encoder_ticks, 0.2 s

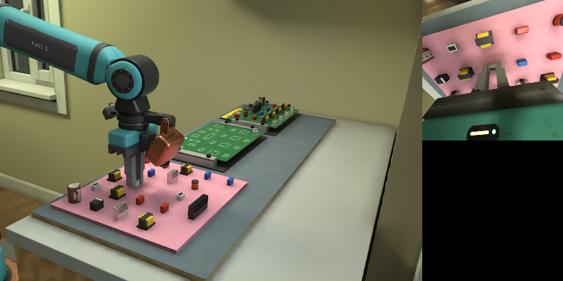R joints -2 -6 111 0 75 11, 584 17 36, 0 0 -100, 15 99 0, 16. Camera 975 -674 409, -29 90 -33, 95 32 5
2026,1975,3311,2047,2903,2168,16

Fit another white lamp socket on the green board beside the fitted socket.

2025,1974,3295,2047,2921,2169,0
